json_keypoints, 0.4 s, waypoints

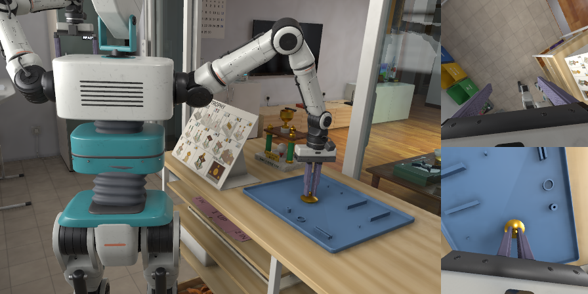R 15 -635 37, 0 0 -100, 1 100 0, 14. L 476 223 382, 0 0 -100, 0 -100 0, 128. Base. Camera -1092 -178 567, 94 -12 -32, -11 -99 5
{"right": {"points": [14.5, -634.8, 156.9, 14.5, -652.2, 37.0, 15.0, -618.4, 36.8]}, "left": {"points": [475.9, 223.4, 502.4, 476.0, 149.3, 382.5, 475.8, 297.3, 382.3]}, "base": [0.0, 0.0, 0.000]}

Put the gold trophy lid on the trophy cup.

{"right": {"points": [123.5, -636.9, 263.8, 124.2, -651.4, 143.8, 122.2, -622.3, 143.8]}}
